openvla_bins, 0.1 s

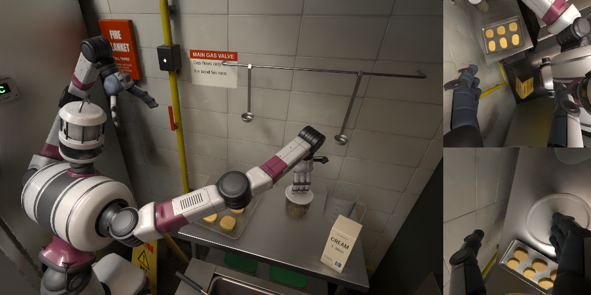R 309 122 999, 1 65 76, 4 76 -65, 119, tips 0 -70 145, 23 67 147, 0 67 146, -23 67 147. L -309 -124 858, 41 84 36, -66 54 -51, 126, tips 0 76 145, 23 -74 147, 0 -74 147, -23 -74 147. Camera 1630, -1 -84 -54

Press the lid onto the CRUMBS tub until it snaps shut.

128 130 130 128 128 128 241 128 128 128 128 128 128 128 128 128 128 128 128 128 128 128 128 128 128 255 128 128 128 128 128 128 128 128 128 128 128 128
